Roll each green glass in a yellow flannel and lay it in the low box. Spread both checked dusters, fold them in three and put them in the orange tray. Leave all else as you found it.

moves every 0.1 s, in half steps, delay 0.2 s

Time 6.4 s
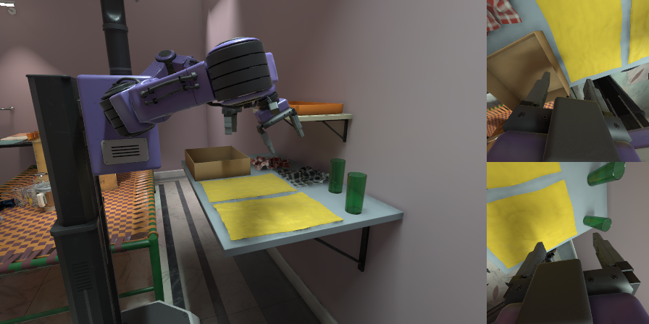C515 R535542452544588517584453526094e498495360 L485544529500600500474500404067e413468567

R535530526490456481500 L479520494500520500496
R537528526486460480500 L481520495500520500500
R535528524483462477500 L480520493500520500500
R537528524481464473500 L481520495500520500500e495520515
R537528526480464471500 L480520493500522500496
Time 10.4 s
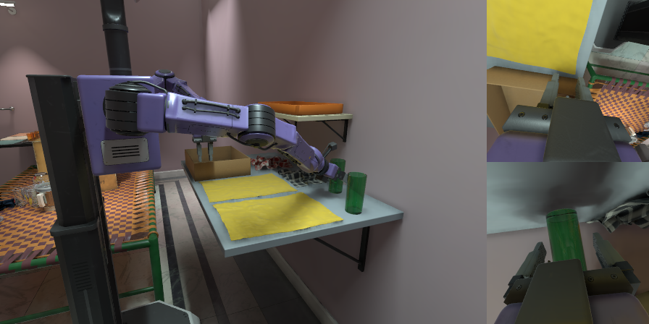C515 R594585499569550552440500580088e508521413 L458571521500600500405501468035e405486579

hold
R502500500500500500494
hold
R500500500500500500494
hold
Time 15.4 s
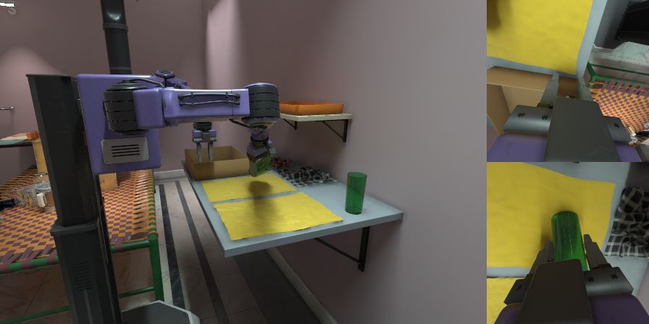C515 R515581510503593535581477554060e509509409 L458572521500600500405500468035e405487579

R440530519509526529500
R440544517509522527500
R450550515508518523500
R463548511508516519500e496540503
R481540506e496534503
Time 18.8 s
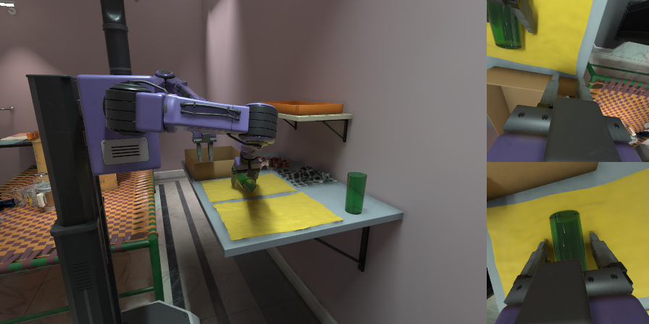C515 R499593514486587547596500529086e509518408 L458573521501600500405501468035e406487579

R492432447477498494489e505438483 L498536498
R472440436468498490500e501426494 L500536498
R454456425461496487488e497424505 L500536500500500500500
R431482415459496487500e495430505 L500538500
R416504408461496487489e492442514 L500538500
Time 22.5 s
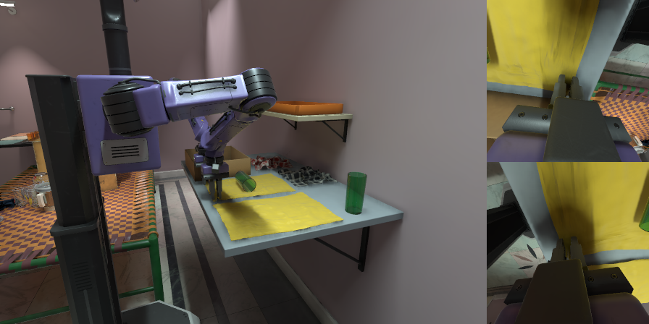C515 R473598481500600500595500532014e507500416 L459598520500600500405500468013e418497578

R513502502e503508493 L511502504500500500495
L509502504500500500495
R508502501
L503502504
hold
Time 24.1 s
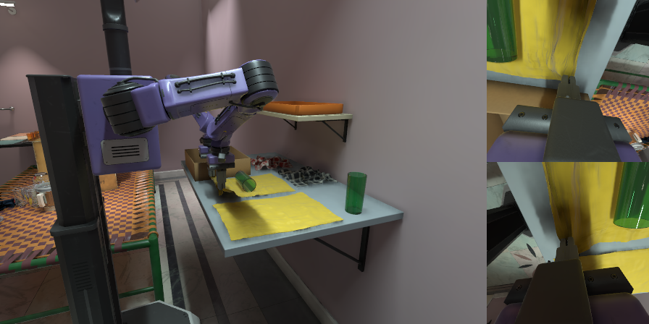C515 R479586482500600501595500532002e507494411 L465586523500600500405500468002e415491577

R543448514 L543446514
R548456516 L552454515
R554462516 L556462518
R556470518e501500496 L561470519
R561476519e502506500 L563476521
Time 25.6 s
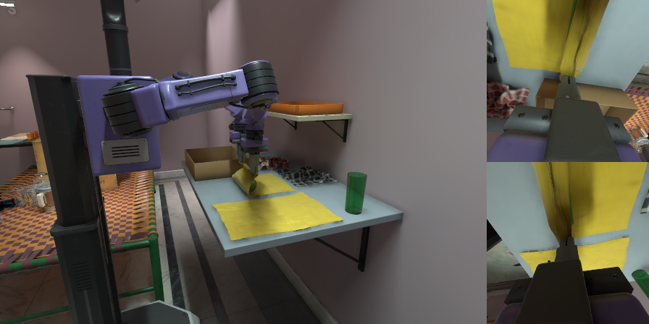C515 R510577493499600500595500532002e507497412 L498576533499600500405499468002e429490570

R509530502 L507536503
R504528501 L504532501
R502524500 L502524502
R502520500 L500518500
L500510500
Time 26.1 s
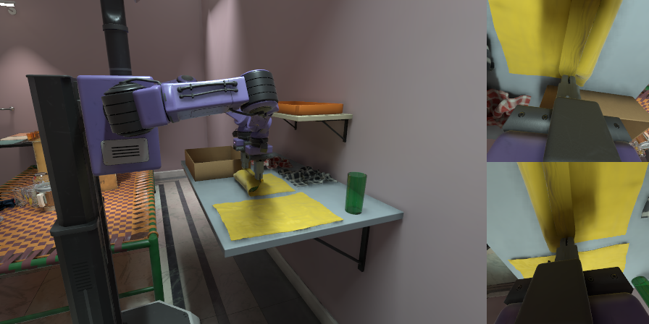C515 R514584494500600501595500532002e508502414 L501584534500600500405500468002e433495569

hold
hold
hold
R504506499 L503506504
R511506502 L509506504
R519508505 L515508505
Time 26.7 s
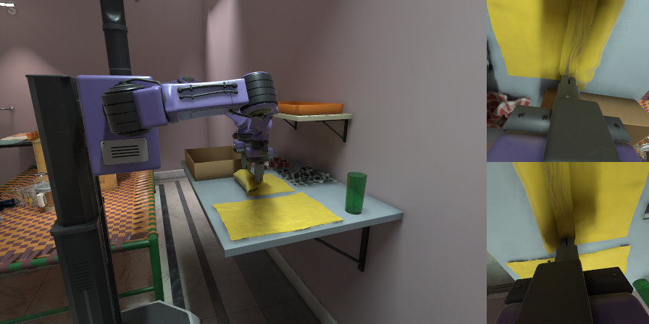C515 R514586494500600501595500532002e508502415 L501586534500600500405500468002e433495569

R524508508e499518508 L520510507
R526510507e499518508 L520512507
R521514506 L518516507
R517520505 L515520505
R513524504 L511524504
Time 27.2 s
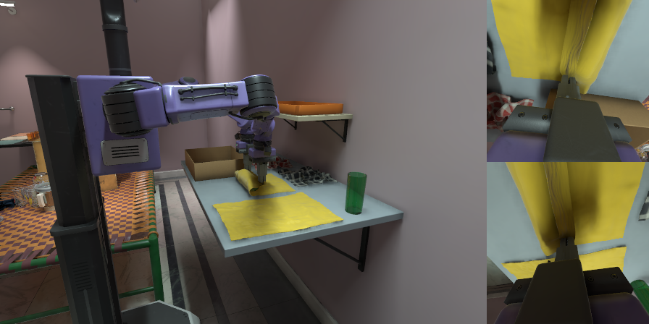C515 R518587495500600501595500532002e508504416 L504587535500600500405500468002e435496568

R511524504 L509522502
R509522502 L504520501
R504516501 L504512501
hold
hold
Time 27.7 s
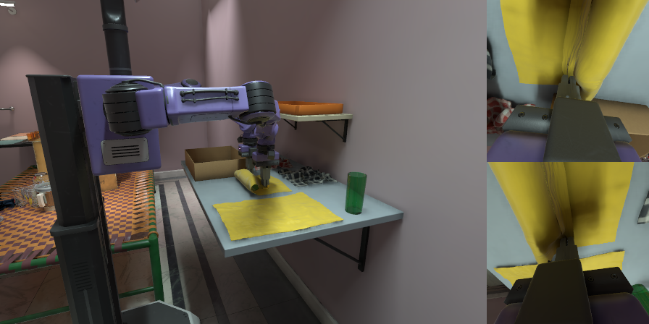C515 R521591496500600501595500532002e507508418 L507591536500600500405500468002e438499566

hold
R502510500 L502512502
R504520501500500500510 L504520501500500500509
R509520502 L507522503
R511514504500500500512 L511512504500500500512
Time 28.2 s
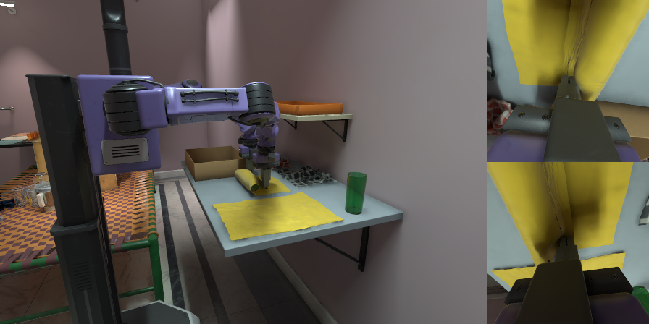C515 R521592496500600501595500532003e507508418 L507592536500600500405500468004e438499566

R515504503 L513504504
R513500504 L515498503e506512497
R511494504 L513494504e502510500
R509488502 L509490502e500502500
L505490503
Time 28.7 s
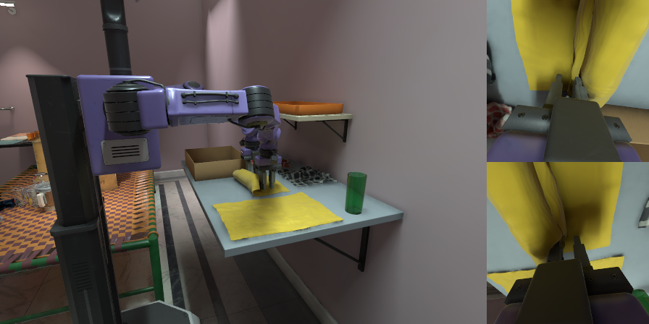C515 R524594497500600501595500532024e507510420 L509594536500600500405500468023e440502565

L502492500500500500503
hold
hold
hold
hold
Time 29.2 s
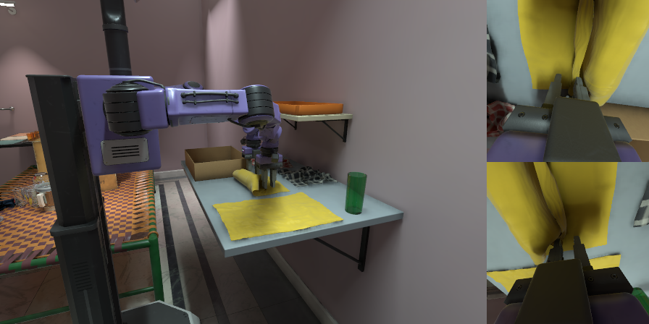C515 R524593497500600501595500532024e507509419 L510593537500600500405500468026e440501565

hold
R498486500500500500503 L498488500
R498470500 L498474500
R500450500e502476489 L498456500
R500436498e502468491 L498442500
R500436498e502470487 L498438500
R499440496498498498507e500470490 L498442500500498500504
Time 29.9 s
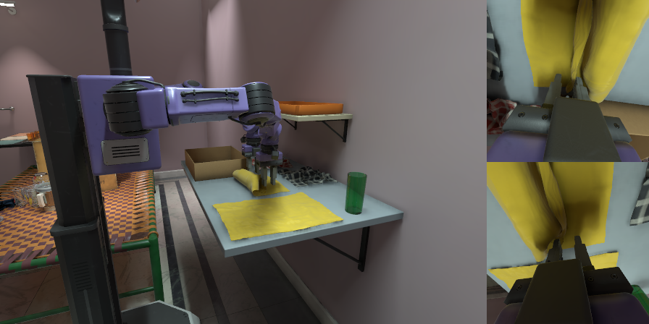C515 R524590497500600501595500532027e507507419 L510590537500600500405500468026e439499565

R502454491495488493500 L500454498499490496500
R510464486491476483506 L499464496497482494505
R515472473490468477500 L499474492494472491500
R523474461489464474507 L496476491494466489500
R527476448487462472500 L495480485494460489500e478486512
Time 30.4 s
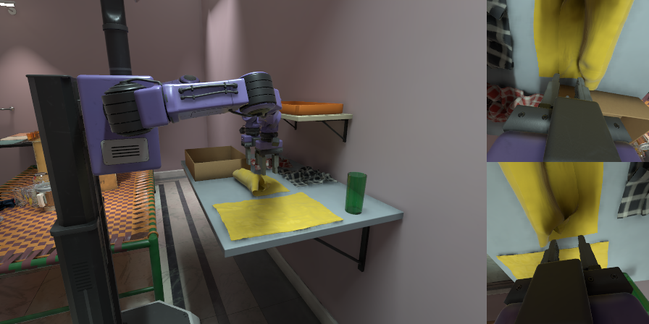C515 R525578495505600498592496539040e507500417 L510579537502600499407502462032e436493567

R532478441487462472506 L492480481494458489505
R536482432487462472500e506478446 L492482477492458489500
R540484430487462472506e507484438 L491484475492458487503
R539486426487462472500e506488432 L489486472492460487500
R539486426487462472506e503490428 L488486470494460487500
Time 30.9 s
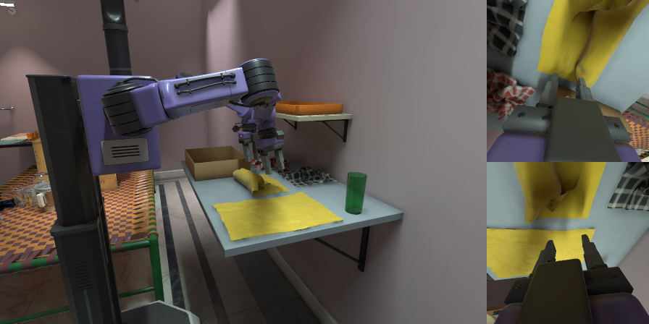C515 R531573485525597494576484562059e508494407 L509574533511599496422506438040e431489569

R539488428487462472500 L486488470494460487500
R538490432487462472504 L488490470494458487505
R535494439487462472500 L488492470492458487500
R534494443487462472504 L488494470492458487500
R535496447487462472500e494506436 L489494472492460487500
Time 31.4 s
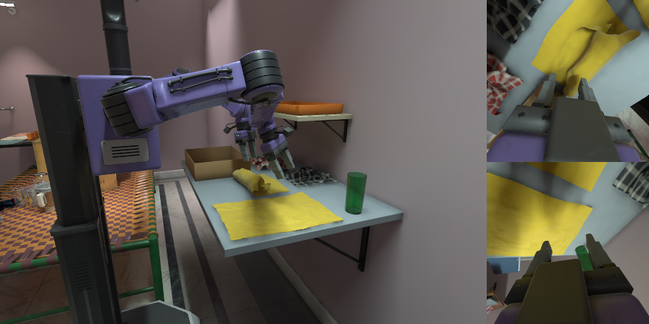C515 R539571470546589495552477582069e508493393 L506572527522598496444509418045e428484569

R535496447487462472504e492510434 L487498474494460489500e497480492
R535496449487462472500e490514433 L489498476494460489500
R536496451487464472504e487514431 L489500476494458487503
R536494451487462472500 L489500476492458487500
R536494453487462472504 L487500476492458487500
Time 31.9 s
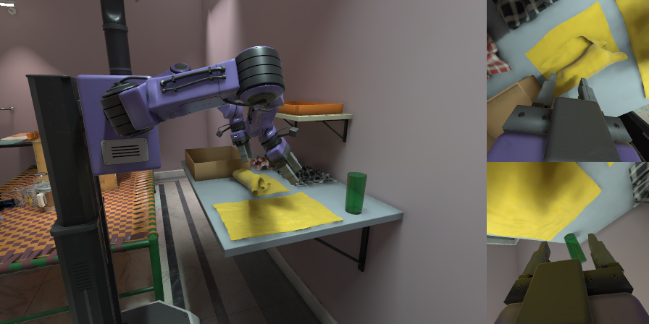C515 R546570459563578502524478595081e506494379 L504571522531595499470508405045e428480567

R536494453487462472500 L487500476492458487500
R536494453489462472503 L487502476494458487500
R536494455489462472500 L487504476494458487500
R536496455489462472504 L487506476494458487500e518488478
R537496457487462472500 L487506476492458487500
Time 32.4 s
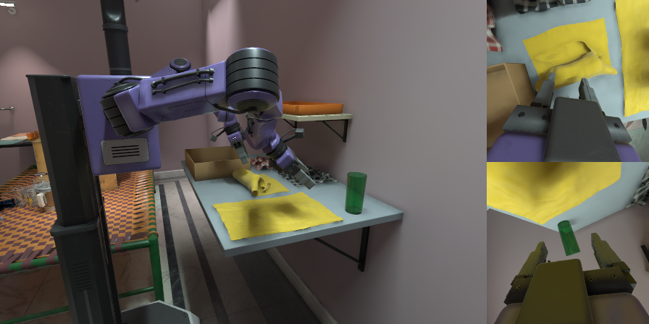C515 R553569450574566513497484599088e503496368 L502571517538592503497505400048e429476564

R535496457487464474500 L487506476492460487500
R530494464490468477500 L488506480494466489500
R523496471492476481500 L491506483495474493500
R513498483496484489500 L494504491497484494500
L497502494
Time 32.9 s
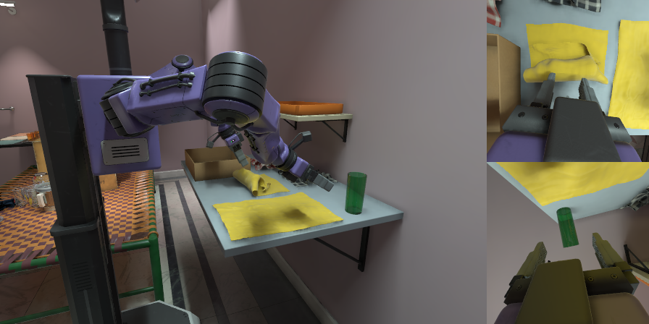C515 R561568441580553529467497594092e495500353 L499573512545589511527499404048e433473558

hold
L500500500500498500500
hold
hold
hold
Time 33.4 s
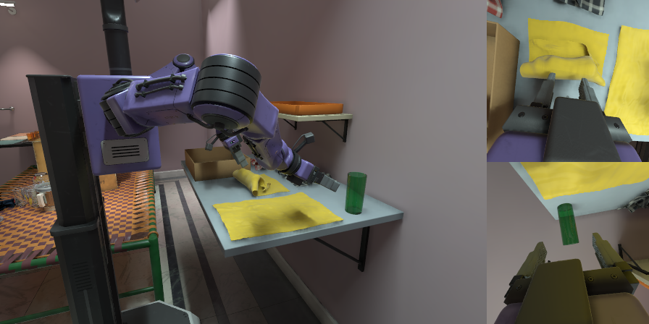C515 R562568439580550533462500593092e493501351 L499573511546588513532497405048e434473557

L518504507500498500500
R500500500 L537510515500494500500
L561518523500488500500
L572524527500484500500e536530485
L563528523500484500500
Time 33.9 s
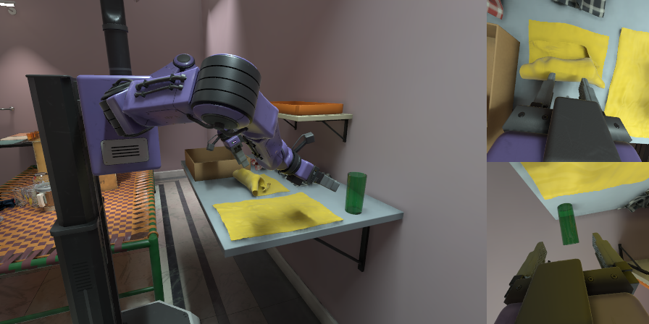C515 R562568439580550533462499593092e493501351 L502574512545588514534497406048e437474556

L544530516
L525530512500494500500
L514528508
L507524505
L502518502
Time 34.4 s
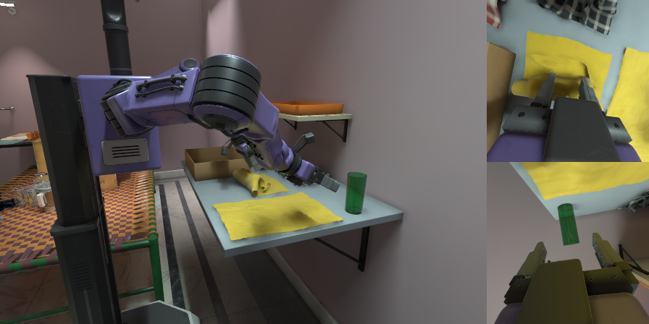C515 R562568439580550533462499593092e493501351 L512580516543588518542498409048e442480554

L491510496
L478500490
L466494484
L462494483
L460496483e492492503
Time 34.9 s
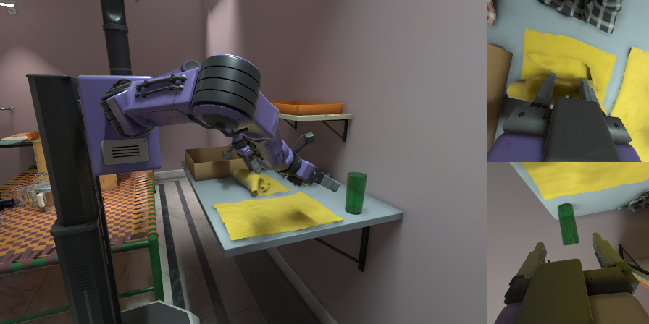C515 R562568439580550533462499593092e493501351 L511582516544588518542498409048e443480553

L461500485
L463502485
L462504483
L462506483
L462508483
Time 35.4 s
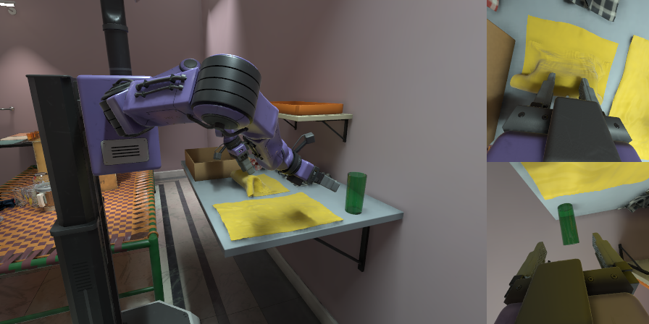C515 R562568439580550533462499593092e493501351 L504582513544588518542497409048e442479554

L463510485
L463512485
L463512485
L462510483
L462510483e504506499
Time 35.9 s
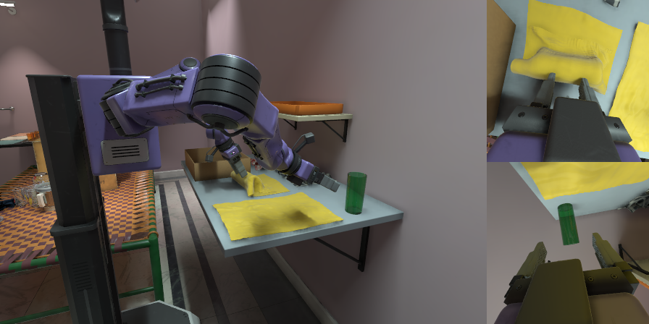C515 R562568439580550533462499593092e493501351 L496584509544588518542497409048e442478553

L465508484
L473506489
L485504495
hold
hold
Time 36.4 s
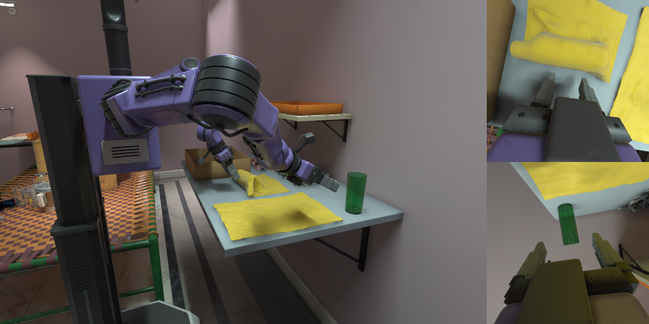C515 R562568439580550533462499593092e493501351 L489585506544588518542497409048e443478552

hold
L509486506
L521472512
L540460521
L556458528
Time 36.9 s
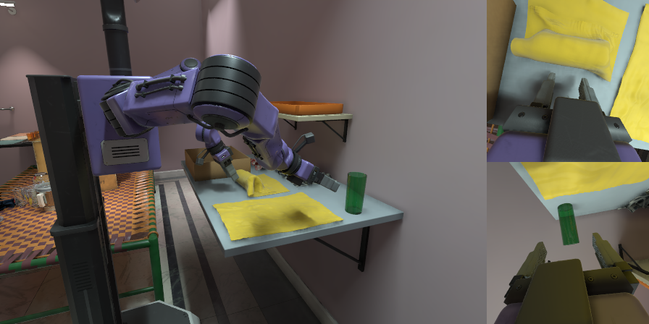C515 R562568439580550533462499593092e493501351 L490584507544588518542498409048e442477552

L575468533
L586478537e498508509
L577496531
L555508524
L531520513
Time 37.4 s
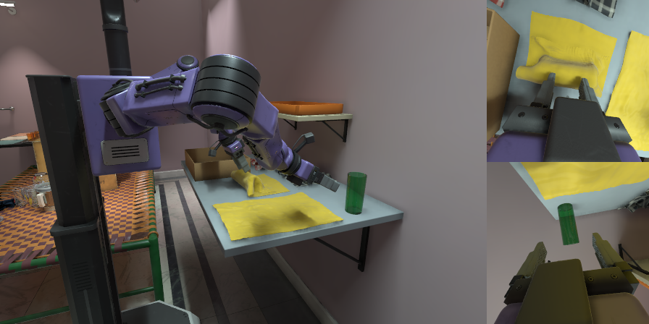C515 R562568439580550533462499593092e493501351 L504578513543588518542498409048e440476554

L515526505
L506522501
L502516502
L500508502
hold
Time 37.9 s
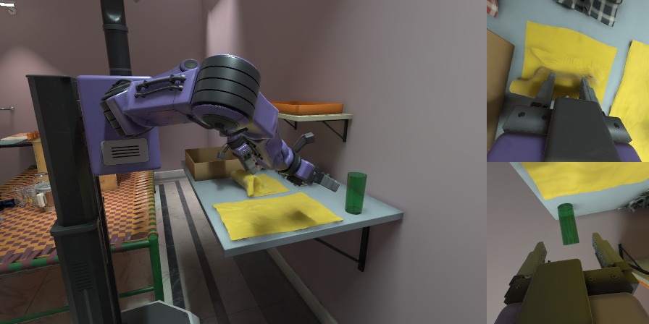C515 R562568439580550533462499593092e493501351 L508582515544588518542498409048e442480554

hold
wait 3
L498502498
L489502496
L480500491
L472500489
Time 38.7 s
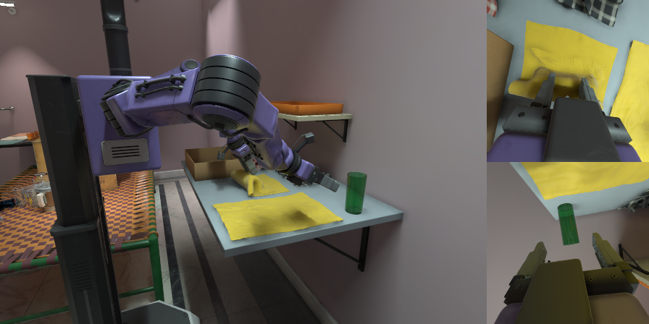C515 R562568439580550533462499593092e493501351 L508583515544588518542497409048e442480554

L469500487
L467502488
L467504488e498498502
L469506487
L469506487
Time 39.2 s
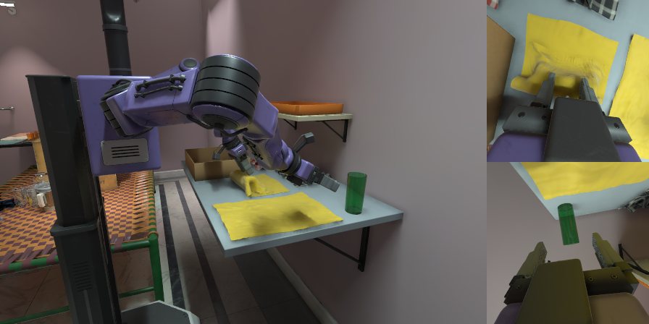C515 R562568439580550533462499593092e493501351 L503582512544588518542497409048e442478554

L469508487
L469510487
L469512487
L469510487
L469510485
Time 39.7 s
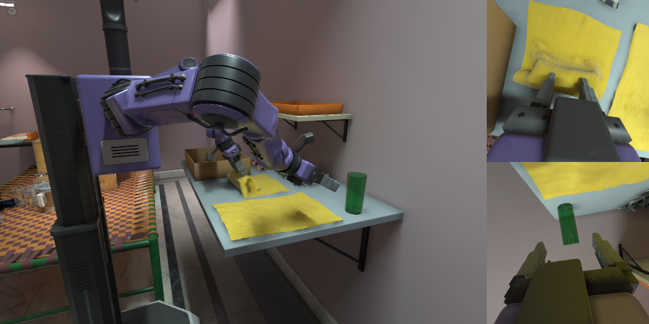C515 R562568439580550533462499593092e493501351 L496583509544588518542497409048e442478553

L469508485
L469508485
L469508487
L478506492
hold
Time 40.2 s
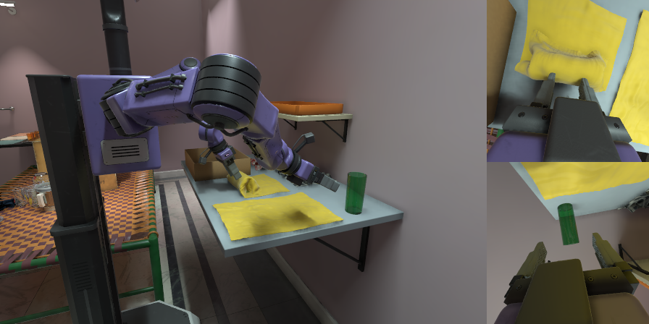C515 R562568439580550533462499593092e493501351 L490585507544588518542498409048e443478552

hold
hold
hold
L502500502
L507502503
L513502506
